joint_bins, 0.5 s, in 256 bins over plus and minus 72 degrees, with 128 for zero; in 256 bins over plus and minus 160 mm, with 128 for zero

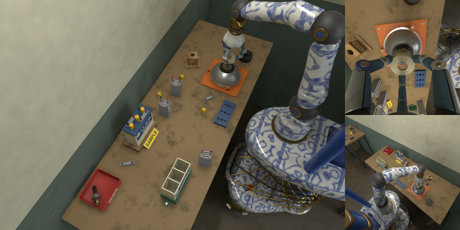R joints 30 7 8 108 -1 64 -164, 420 -149 144, 1 0 -100, -80 60 -1, 48, tips 0 -32 146, 27 16 146, -28 15 146. Torso joints 409. Base. Camera 253 745 1043, 25 -47 -85, -90 -44 -2

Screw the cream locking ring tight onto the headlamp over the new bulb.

128 128 128 128 128 129 128 59 128 128 128 128 128 128 128 128 128 128 128 128 128
